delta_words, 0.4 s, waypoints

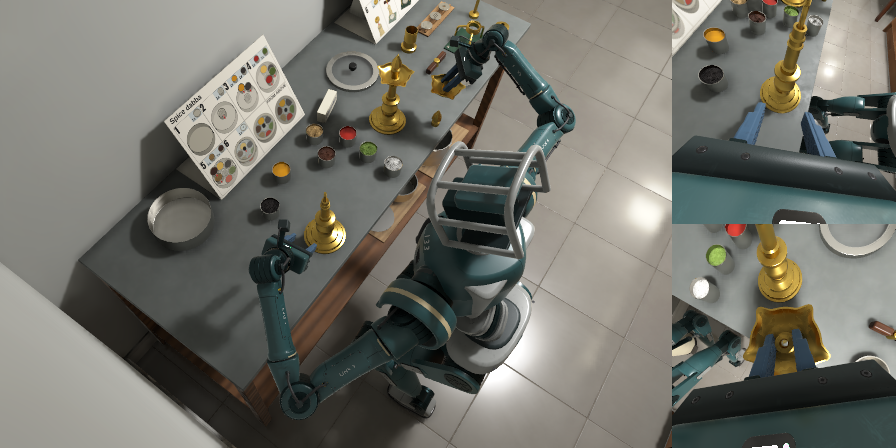R 374 1234 1182, -49 87 -3, -8 -1 100, 24. L -60 1234 621, 35 67 65, 88 0 -48, 51. Base. Camera 2201, 2 88 48, 100 -2 0

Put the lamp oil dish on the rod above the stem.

R left 71 up 22 near 132 tipnear 1 ccw 5 close 13 L right 0 B500500500
